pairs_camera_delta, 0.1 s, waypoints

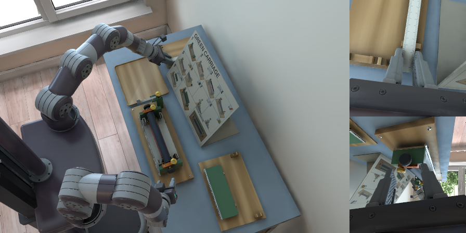R -32 257 1381, 12 -30 94, -96 21 19, 46. L -27 -281 1796, 62 17 77, 34 83 -45, 21. Base. Camera 1474, -2 -47 -88

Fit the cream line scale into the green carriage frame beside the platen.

R: position x=+9 y=-67 z=+2 rotation rx=-8.8 ry=+8.5 rz=-22.6 grip=-16 | L: position x=-12 y=-20 z=-80 rotation rx=+0.2 ry=+0.0 rz=-0.3 grip=-21 | base forward=+0 left=+0 turn_left=+0.0
